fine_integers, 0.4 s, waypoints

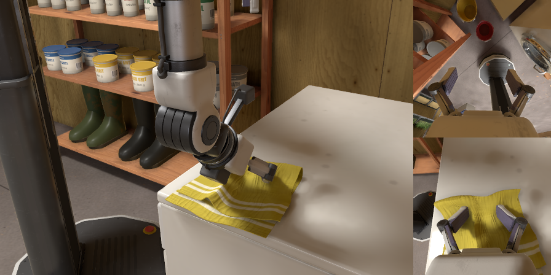R 376 -510 861, 52 51 -68, 70 -71 1, 75. L 564 246 987, 0 0 -100, 0 -100 0, 96. Camera 214 -1146 1252, 12 89 -44, 99 -16 -4
37624,-50982,86128,-24372,-10078,-10597,7522,56353,24634,98684,-31393,-2,21,9600

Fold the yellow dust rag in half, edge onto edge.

37919,-50418,85928,-24305,-10097,-10475,7336,56354,24562,98621,-31401,-6,23,9600
